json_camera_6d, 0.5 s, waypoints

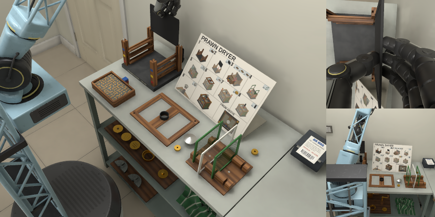R 7 -449 1437, -10 44 89, 75 -55 36, 0, tips 0 -12 175, 30 9 177, 0 9 178, -30 9 178. Camera 1066, 0 -67 -74
{"arm": {"position": [0.007, -0.449, 1.437], "rotation": [-0.651, -0.706, 0.280, 0.753, -0.553, 0.356], "gripper": 0.000, "thumb": [0.000, -0.012, 0.175], "index": [0.030, 0.009, 0.177], "middle": [0.000, 0.009, 0.178], "ring": [-0.030, 0.009, 0.178]}}

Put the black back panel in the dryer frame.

{"arm": {"position": [0.007, -0.435, 1.452], "rotation": [-0.651, -0.706, 0.280, 0.753, -0.554, 0.355], "gripper": 0.000, "thumb": [0.000, 0.011, 0.163], "index": [0.030, -0.003, 0.172], "middle": [0.000, -0.005, 0.171], "ring": [-0.030, -0.006, 0.171]}}
